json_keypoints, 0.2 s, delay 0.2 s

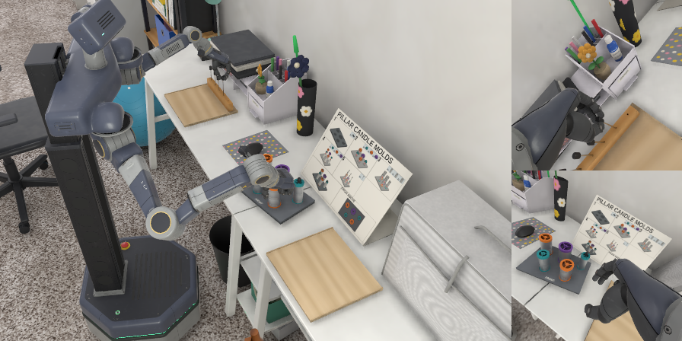R 553 -267 203, -13 22 -97, 87 50 0, 48, tips 15 15 124, 24 78 125, 7 79 125, -10 40 66, -22 40 59. L 434 573 149, 0 0 -100, -100 -4 0, 4, tips 15 -38 124, 24 -58 125, 6 -56 125, -10 -40 60, -21 -40 54. Base. Camera 376 -1467 1323, 8 76 -65, 99 -11 -1
{"right": {"points": [569.0, -293.0, 318.5, 524.0, -283.5, 202.6, 582.7, -249.5, 202.5], "thumb": [15.0, 15.4, 124.3], "index": [23.8, 77.7, 125.0], "middle": [6.8, 78.8, 125.5], "ring": [-9.7, 40.4, 65.6], "little": [-21.6, 39.6, 59.0]}, "left": {"points": [433.5, 572.9, 269.2, 421.9, 573.0, 149.2, 445.4, 573.9, 149.3], "thumb": [15.3, -38.4, 123.9], "index": [24.1, -58.4, 125.3], "middle": [5.8, -55.6, 124.6], "ring": [-9.8, -39.9, 59.7], "little": [-21.2, -39.8, 54.0]}, "base": [0.0, 0.0, 0.000]}

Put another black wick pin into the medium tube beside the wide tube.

{"right": {"points": [569.0, -293.1, 318.5, 524.1, -283.5, 202.6, 582.6, -249.6, 202.4], "thumb": [14.9, 15.7, 124.2], "index": [23.7, 77.4, 125.0], "ring": [-9.8, 40.5, 65.2], "little": [-21.4, 39.6, 59.1]}, "left": {"points": [442.6, 529.8, 308.7, 432.7, 530.9, 188.7, 452.7, 529.7, 188.7], "thumb": [16.2, -48.5, 120.3], "index": [22.9, -53.5, 123.5], "middle": [6.4, -51.2, 123.3], "ring": [-9.8, -41.0, 57.5], "little": [-21.3, -41.0, 51.4]}, "base": [0.0, -0.2, 0.000]}
